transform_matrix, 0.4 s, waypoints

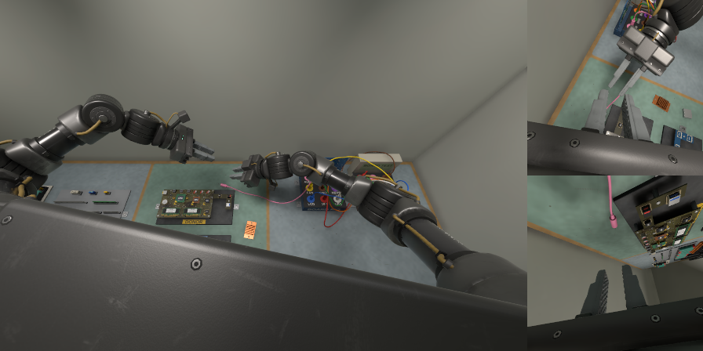R 460 197 122, 6 81 -58, -100 8 0, 21. L 455 267 230, 22 -67 -71, -93 -36 6, 21. Base. Head 12 60. Camera 115 14 759, 49 10 -87, 20 -98 0
right matrix: -0.049 -0.997 0.063 0.460 -0.577 0.080 0.813 0.197 -0.815 0.003 -0.579 0.122; gripper: 0.021
left matrix: 0.295 -0.930 0.219 0.455 -0.646 -0.363 -0.672 0.267 0.704 0.057 -0.708 0.230; gripper: 0.021
base: 0.000 0.000 0.000
head: 0.202 1.050

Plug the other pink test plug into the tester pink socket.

right matrix: -0.048 -0.996 0.075 0.461 -0.574 0.089 0.814 0.214 -0.817 -0.004 -0.576 0.065
left matrix: 0.159 -0.978 0.132 0.450 -0.748 -0.207 -0.630 0.287 0.644 0.001 -0.765 0.214
